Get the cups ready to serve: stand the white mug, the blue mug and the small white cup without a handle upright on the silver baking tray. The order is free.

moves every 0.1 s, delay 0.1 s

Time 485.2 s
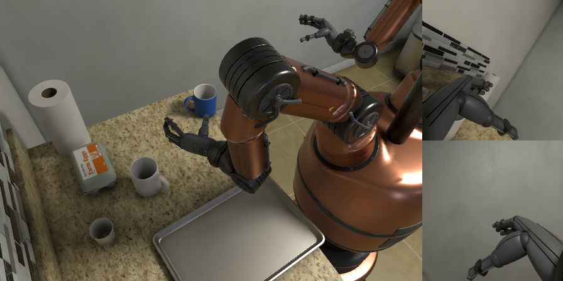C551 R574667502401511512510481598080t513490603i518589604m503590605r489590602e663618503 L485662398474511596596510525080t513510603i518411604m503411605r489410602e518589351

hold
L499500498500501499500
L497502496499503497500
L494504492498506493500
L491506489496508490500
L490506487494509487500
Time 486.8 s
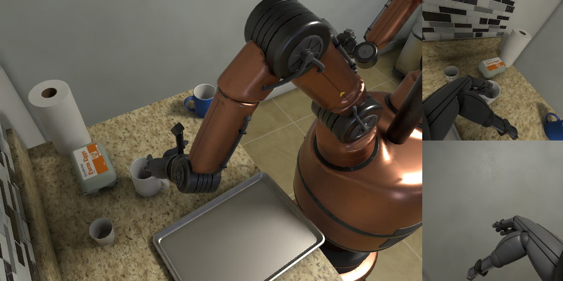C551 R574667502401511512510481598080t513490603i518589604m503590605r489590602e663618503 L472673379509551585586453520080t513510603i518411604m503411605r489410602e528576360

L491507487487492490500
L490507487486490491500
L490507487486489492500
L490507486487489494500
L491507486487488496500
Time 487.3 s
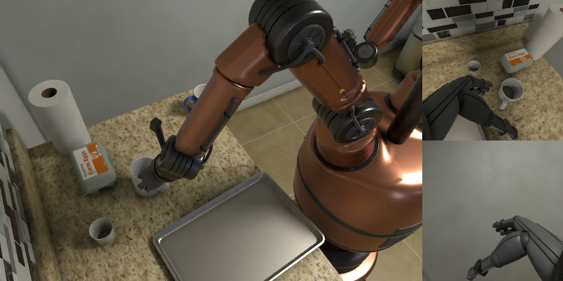C551 R574667502401511512510481598080t513490603i518589604m503590605r489590602e663618503 L467678372505568573573448544080t513510603i518411604m503411605r489410602e528574363

L490508486486487498500
L490508486487487499500
L490508486488486501500
L490509485487486503500
L490510485488486505500
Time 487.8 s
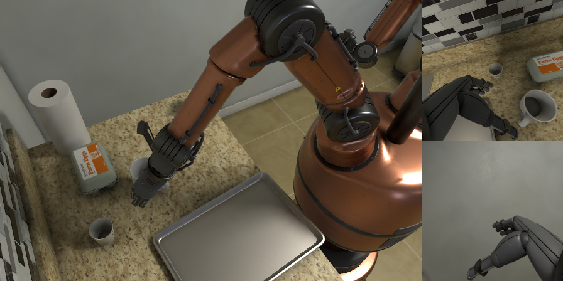C551 R574667502401511512510481598080t513490603i518589604m503590605r489590602e663618503 L461682364491584554558460571080t513510603i518411604m503411605r489410602e527574367

L490510485489487508500
L490511483490487510500
L489512481491488511500e487512495
L488513481492490513500
L487514483493492515500
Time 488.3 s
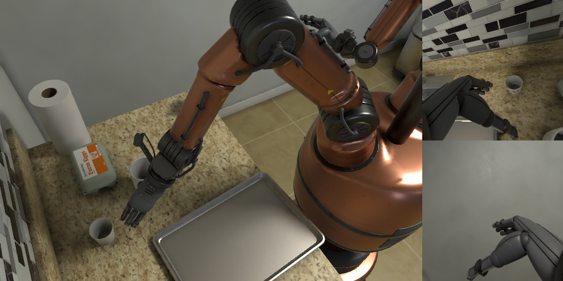C551 R574667502401511512510481598080t513490603i518589604m503590605r489590602e663618503 L454689354466588532543484589080t513510603i518411604m503410605r489410602e521578368

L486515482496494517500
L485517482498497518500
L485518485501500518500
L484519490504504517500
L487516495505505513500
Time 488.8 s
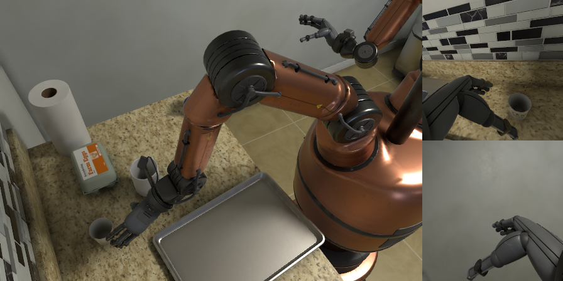C551 R574667502401511512509481598080t513490603i518589604m503590605r489590602e663618503 L445697345439574526540501592080t513510603i518411604m503410605r489410602e511592360

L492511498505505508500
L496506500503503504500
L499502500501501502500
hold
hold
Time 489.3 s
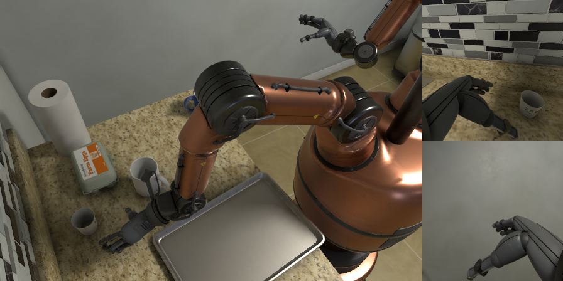C551 R574667502401511512510481598080t513490603i518589604m503590605r489590602e663618503 L442702344432565534545500589080t513510603i518411604m503410605r489410602e508601353

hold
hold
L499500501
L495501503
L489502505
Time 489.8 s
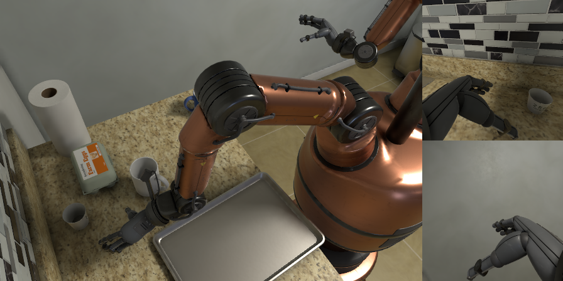C551 R574667502401511512510481598080t513490603i518589604m503590605r489590602e663618503 L441702345432565534545500589080t513510603i518411604m503410605r489410602e507602354

L480504508
L474507511
L470509513
L468511514
L467513514
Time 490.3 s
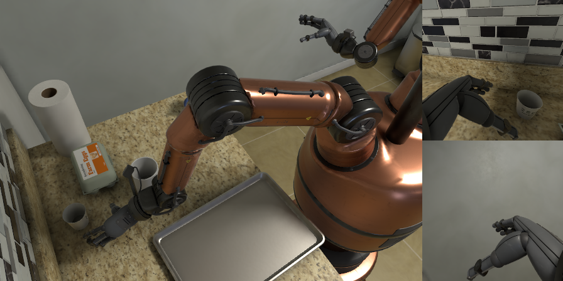C551 R574667502401511512510481598080t513490603i518589604m503590605r489590602e663618503 L428705350433565534545500589080t513510603i518411604m503410605r489410602e503607357

L469515514
L474517513
L479518511500500500500
L485515507
L491510504
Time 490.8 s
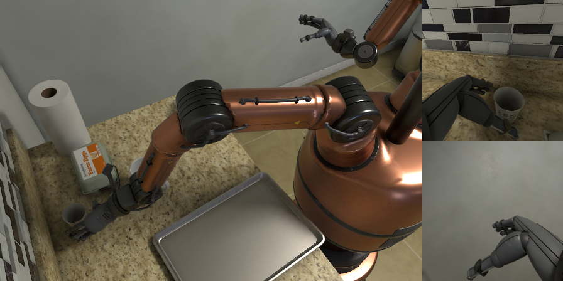C551 R574667502401511512510481598080t513490603i518589604m503590605r489590602e663618503 L414714357433566534545500589080t513510603i518411604m503410605r489410602e497620363

L497505502
hold
hold
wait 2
L496498502
L491497504
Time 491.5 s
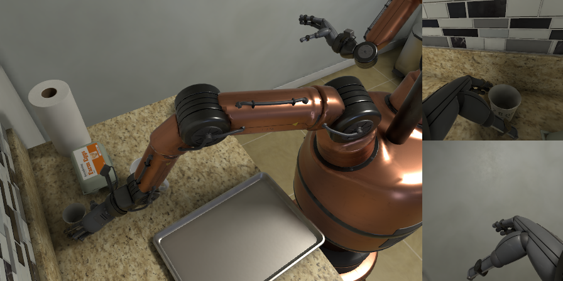C551 R574667502401511512510481598080t513490603i518589604m503590605r489590602e663618503 L412716357433565534545500589080t513510603i518411604m503410605r489410602e496623364

L491500504
L493503503
L496502502
L499500501
L500499500
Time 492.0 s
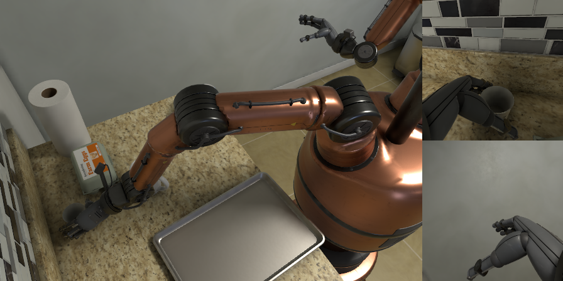C551 R573667502401511512510481598080t513490603i518589604m503590605r489590602e663618503 L409716359433566534545500589080t513510603i518411604m503410605r489410602e495625366

hold
Lt500496501i500505501m500505500r500505500
hold
Li500506501m500505500r500505500
Lt500494500i500505500m500505500r500505500
Lt500494500i500505500m500505500r500505500
Li500504500m500505500r500505500
Lt500495500i500504500m500505500r500505500
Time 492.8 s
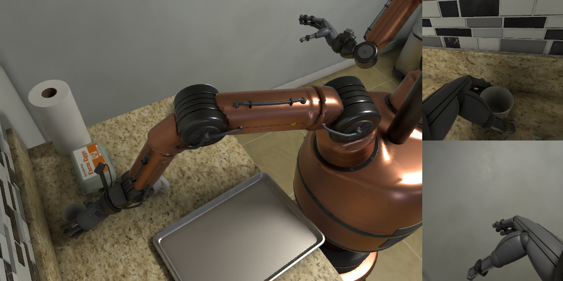C551 R574667502401511512510481598080t513490603i518589604m503590605r489590602e663618503 L409716359433565534545500589071t513503604i518420605m503418605r490418602e495625366

Lt500494500i500504500m500505500r500505500
Lt500494500i500504500m500505500r500505500
Lt500495500i500504500m500505500r500505500
Lt500495500i500504500m500505500r500505500
Lt500495500i500504500m500505500r500505500
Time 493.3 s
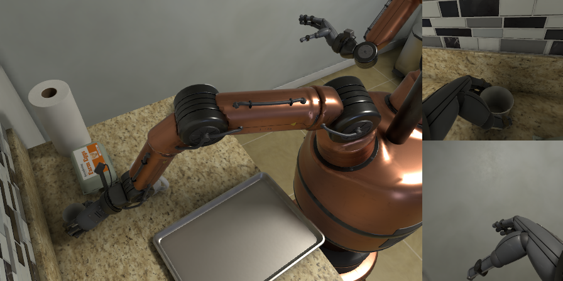C551 R574667502401511512510481598080t513490603i518589604m503590605r489590602e663618503 L409716359433565534545500589055t513495604i518427605m503426605r490426602e495625366

Lt500495500i500505500m500505500r500505500
Lt500498500i500501500m500501500r500505500
Lt500492500i500503500m500501500r500503500
Lt500486499i500506500m500502499
Lt500484499i500507500m500504500
Li500509499m500505499r500502500
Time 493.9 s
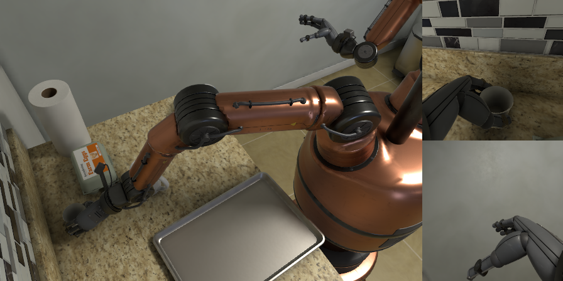C551 R574667502401511512510481598080t513490603i518589604m503590605r489590602e663618503 L409716359433565534545500589051t513492604i518429605m503428605r490432602e495625366

Lm500506499r500503500
hold
hold
L501492500
L504483499500499500500t501485498
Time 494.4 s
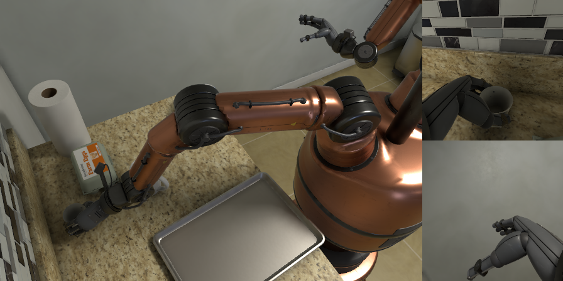C551 R574667502401511512510481598080t513490603i518589604m503590605r489590602e663618503 L409716359433565534545500589049t513491605i518430605m503429605r490433602e495625366

L512475498500494500500
L522473496500489500500
L534478494500485500500
L542487492500483499500
L545493492500482499500
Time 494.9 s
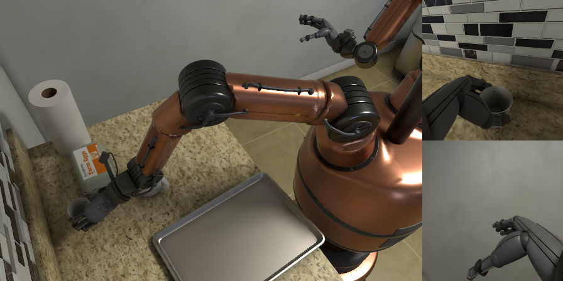C551 R574667502401511512510481598080t513490603i518589604m503590605r489590602e663618503 L420704357428565522529500596049t513491604i518429605m503429605r490433602e499609370

L544497492500481500500
L543499492500480500500
L541499493499481500500
L540499493499481500500
L539499493500481500500
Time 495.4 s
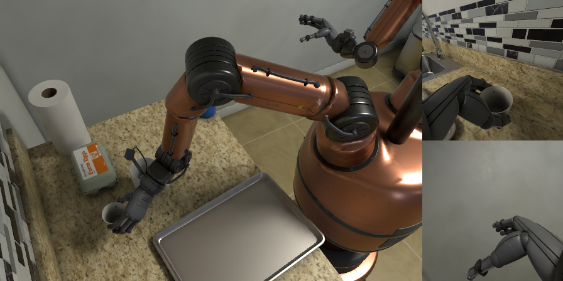C551 R574667502401511512510481598080t513490603i518589604m503590605r489590602e662618503 L441703352425566498497500600049t513491604i518429605m503429605r490433602e501604373

L540499493500481500500
L541500493500481500500e501498500
L541500493500481500500
L542500492500481500500
L544501491500481500500
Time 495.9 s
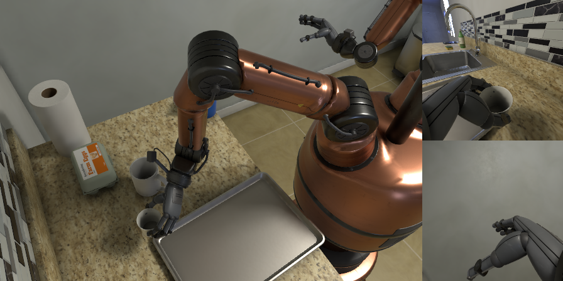C551 R574667502401511512510481598080t513490603i518589604m503590605r489590602e663618503 L464703348430565472463500593049t513491604i518429605m503429605r490433602e501602375

L544505491500481500500
L538513493500484500500
L528520494500488500500
L517521496500493499500
L507517498
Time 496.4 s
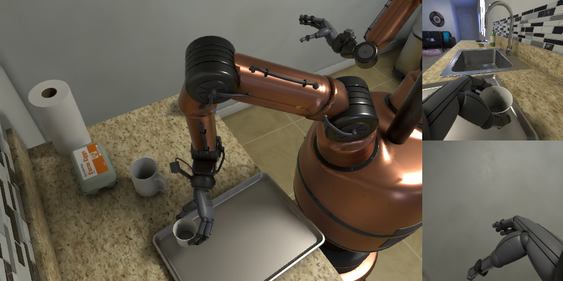C551 R574667502401511512510481598080t513490603i518589604m503590605r489590602e663618503 L486709343442565451435500576049t513491604i518429605m503429605r490433602e498608375

L502509500500499500500
L501503500
L500500500
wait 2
L500502500
L500505500
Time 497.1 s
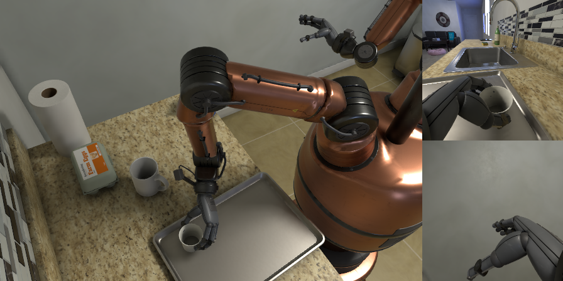C551 R574667502401511512510481598080t513490603i518589604m503590605r489590602e663618503 L487713343443566450434500575049t513491604i518429605m503429605r490433602e497611375

L500506500e498506497
L500505500
L500505500
L500505500
L500505500
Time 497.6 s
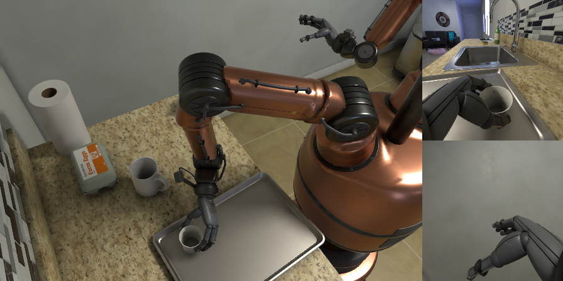C551 R574667502401511512510481598080t513490603i518589604m503590605r489590602e663618503 L487715343443566450434500575049t513491604i518429605m503429605r490433602e496613374

L500500500
Lt498486498i499508500r500503499
hold
hold
hold
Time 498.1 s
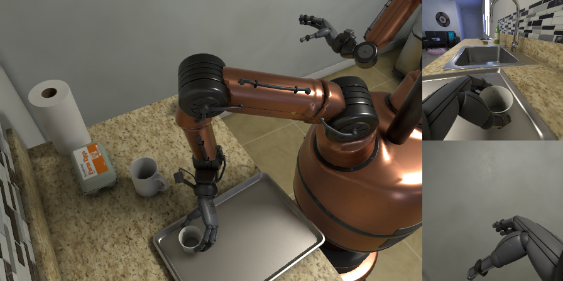C551 R574667502401511512510481598080t513490603i518589604m503590605r489590602e663618503 L487716343443566450434500575049t513491604i518430605m503430605r489434602e496614375

hold
Lt499487499i500507500m500504500r501502500
Lt499494500i500503500m500502500r500501500
Lt500501500i500499500m500499500r500499500
Lt500503500i500497500m500497500r500497500
Lt500504500i500495500m500495500r500495500
Lt500513500i500487500m500488500r500484500
Lt500518499i500484499m500484500r500482500
Lt500514499r500483500
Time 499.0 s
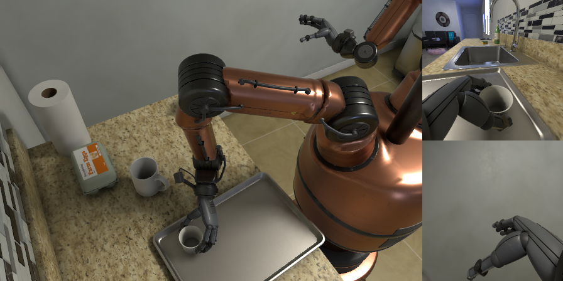C551 R574667502401511512510481598080t513490603i518589604m503590605r489590602e663618503 L487716343443566450434500575061t513497605i518423606m503424605r489427602e496614375

hold
hold
Lm500499500
hold
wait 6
L504493503
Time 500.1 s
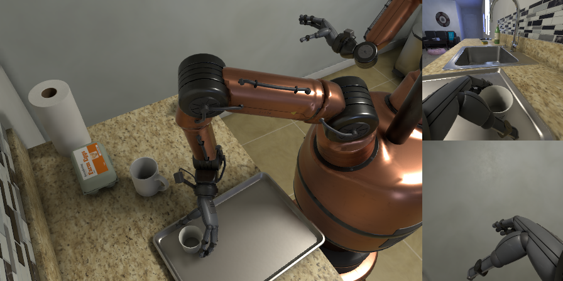C551 R574667502401511512510481598080t513490603i518589604m503590605r489590602e663618503 L487716343443566450434500575080t513511603i518411604m503411605r489410602e496614375

L508485507
L511475514500502500500
L513468520500505500500
L509467526499510499500
L501470530498515498500
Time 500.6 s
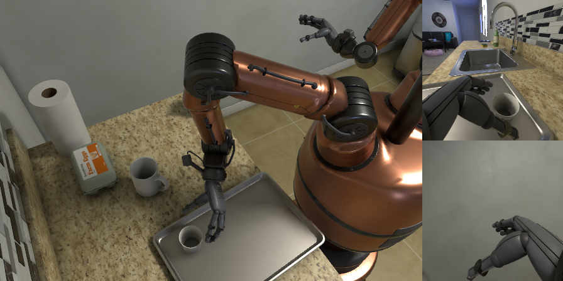C551 R574667502401511512510481598080t513490603i518589604m503590605r489590602e663618503 L492703352440566455440501580080t513511603i518411604m503410605r489410602e501602379

L493476532498517498500
L487483532499518499500e507487510
L484487530499518499500
L483488529498518498500
L482488529498518498500
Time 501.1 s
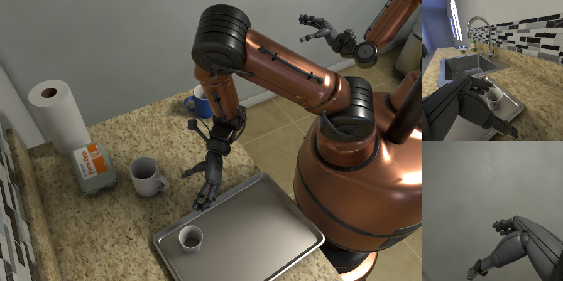C551 R574667502401511512510481598080t513490603i518589604m503590605r489590602e662618503 L486694367431567473467504594080t513511603i518411604m503410605r489410602e505595384

L482488530499517498500
L482488530499517499500
L480488531499518499500
L478494529499516499500
L477500525499513499500
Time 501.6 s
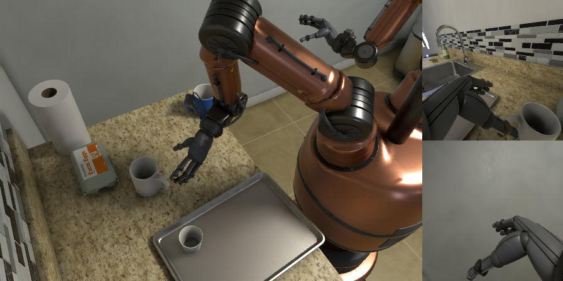C551 R574667502401511512510481598080t513490603i518589604m503590605r489590602e663618503 L475688385427569494499507600080t513511603i518411604m503410605r489410602e508590388

L480506516499509499500e495508500
L486509507499505499500
L493507501500502500500
hold
hold
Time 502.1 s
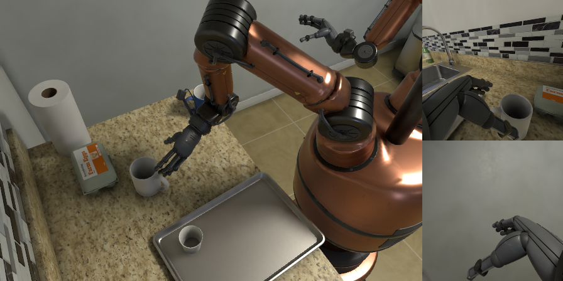C551 R574667502401511512510481598080t513490603i518589604m503590605r489590602e663618503 L467691391428569502511509599080t513511603i518411604m503410605r489410602e507593389

hold
hold
Lt500502499i500497498m500498499
L500500500t500509496i500489495m500493497r500496498
Lt499515491i500484490m500485491r500489494
Lt499517488i500485489m500484489r500486491
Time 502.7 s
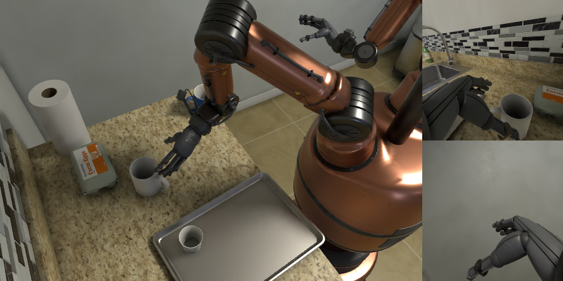C551 R574667502401511512510481598080t513490603i518589604m503590605r489590602e663618503 L467691391428569502511509599080t513516601i518404601m503406603r489408601e506593389

Lt499513489m500489491r500486490
Li500493493m500491493
Lt500503497i500495495m500495496r500492494
hold
L499500499t501497503i500508506m500507505r500507505
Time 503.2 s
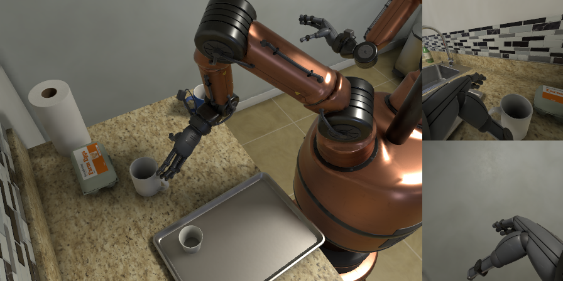C551 R574667502401511512510481598080t513490603i518589604m503590605r489590602e663618503 L467691391428569502511509599080t512531589i518390590m503390591r489391590e506593389

L496504498t500490508i500513509m500512509r500513509
L491509497t500489509i500512509m500512509
L483517495t500490507i500505504m500505504r500506504
L478522495t500495503i500499500m501500500
L477525496500500499500t500503497i500502500m500501500
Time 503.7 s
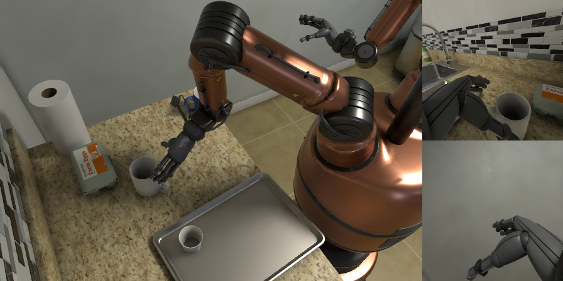C551 R574667502401511512510481598080t513490603i518589604m503590605r489590602e663618503 L462696389428569502511509599080t513520598i518402599m503401600r489402598e504596389

L479525498i500502501m500502501
L484519499t500499500
L490512500t500498502
L496505500
Lt500498501
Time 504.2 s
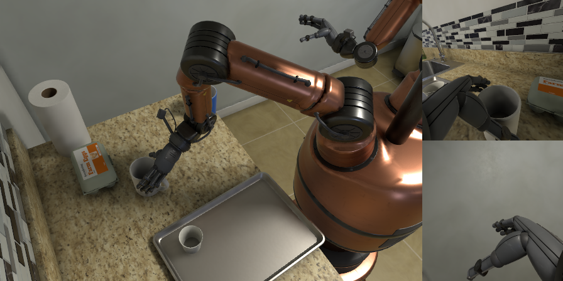C551 R574667502401511512510481598080t513490603i518589604m503590605r489590602e663618503 L453706388429570502511509599080t513520598i518403600m503403601r489402598e499607390

Lt500498501i500502501
Lt500494502i500504502m500503501
Lt500499500i500501500m500499500
Li500499499m500499500
L500500500t500498502i500503503m500504503r500505503
Li500502502
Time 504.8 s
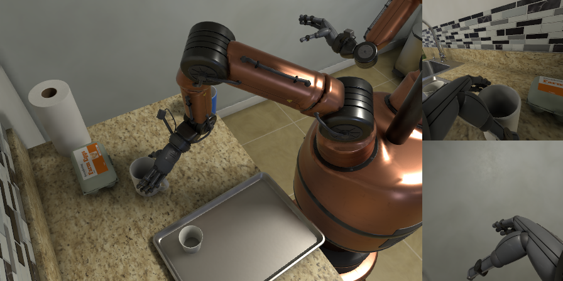C551 R574667502401511512510481598080t513490603i518589604m503590605r489590602e663618503 L453706388428570502511508599080t513517599i518405600m503402601r489402598e499607390

Li500504503m500506503r500505503
Lt500495502i500506503m500506502r500505502
Lt500493503i500506503m500505502r500505502
Li500506502m500505501r500505501
Li500501500m500505500r500505500
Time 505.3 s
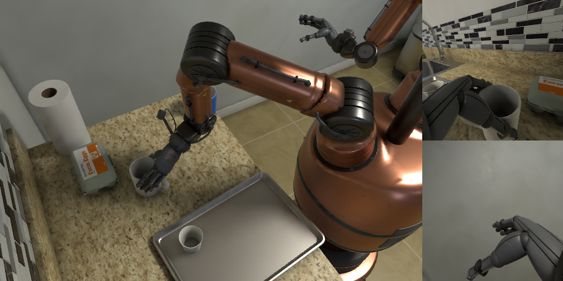C551 R574667502401511512510481598080t513490603i518589604m503590605r489590602e663618503 L453707388428570502511509599080t512511603i518412605m504412605r489410602e498607390

Lt500501500i500499500m500504500r500505500
Lm500505500r500505500
Lm500505500r500506500
Lm500505500r500505500
Lm500505500r500505500
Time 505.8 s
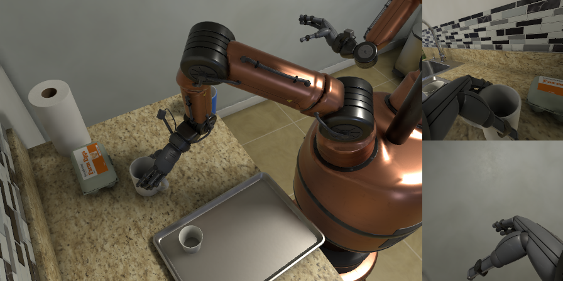C551 R574667502401511512510481598080t513490603i518589604m503590605r489590602e663618503 L453707389428570502511509599080t512513602i518411604m504419605r489419602e498607390

Lm500505500r500505500
Lt501492503i500503501m500501500r500499500
Lt501477505i499510503m500504500r500498500
Lt501464504i499517504m500508500
Lt501464502i499519503m500512499
Lt500465501i499523503m500516498r500502500
Lm500517498r500503500
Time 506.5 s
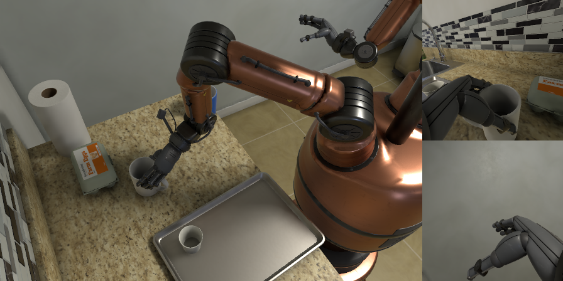C551 R574667502401511512510481598080t513490603i518589604m503590605r489590602e663618503 L453706389428570502511509599074t513505605i518415605m503420605r489421602e499607390

hold
hold
L500492500
L502482499500499500500
L507469498500495501500t500466501r500506500
L514461496500490500500
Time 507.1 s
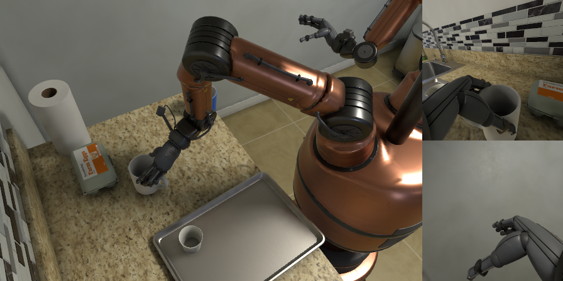C551 R573667502401511512510481598080t513490603i518589604m503590605r489590602e663618503 L454702388428570501509509599074t512505605i517416606m503420605r489423602e500604390

L525461491500486500500
L534466486500483500500r501501500
L540476482500482500500e513481493
L542485479500481500500
L541492476500481500500i500518502m501516498r500503500
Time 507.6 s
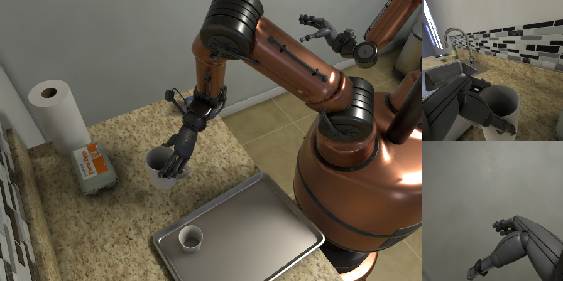C551 R574667502401511512510481598080t513490603i518589604m503590605r489590602e662618503 L473684380432570478477508597074t511505605i517417606m503421605r489423602e510588386

L539494475500481500500
L537496473500480500500
L535497471500480500500
L532499468499481499500
L529500465499481499500
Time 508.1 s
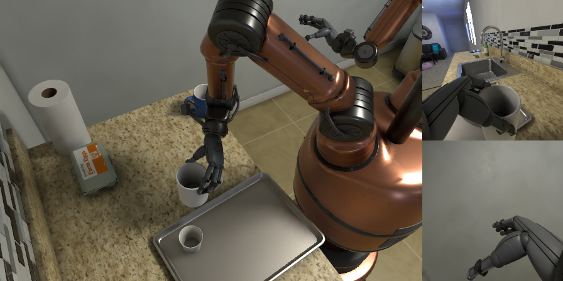C551 R574667502401511512510481598080t513490603i518589604m503590605r489590602e662618503 L491683366442570458448508585074t511505604i517417606m503421605r489424602e512585384

L527501463500481500500
L524502461500481500500e503499481
L522504458500481500500
L520508455500481500500t502466501r500502501
L518516456500482500500
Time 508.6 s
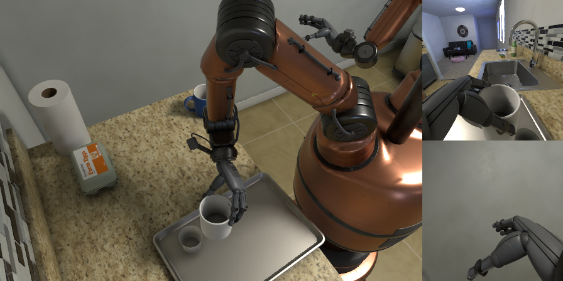C551 R574667502401511512510481598080t513490603i518589604m503590605r489590602e663618503 L505684344461570440421508561074t511505604i517417606m503421605r489424602e514584375

L515524461500483500500
L510531471500485500500t502467501r500505500
L506534481500488500500
L503528491
L502519497r500503500
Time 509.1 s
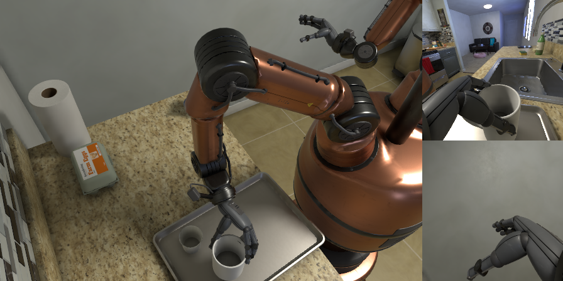C551 R573667502401511512509481598080t513490603i518589604m503590605r489590602e663618503 L511700327479570431408508537074t512505605i517417606m503421605r489424602e506596368

L501509500500500500500
hold
hold
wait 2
L500500501
L500503501
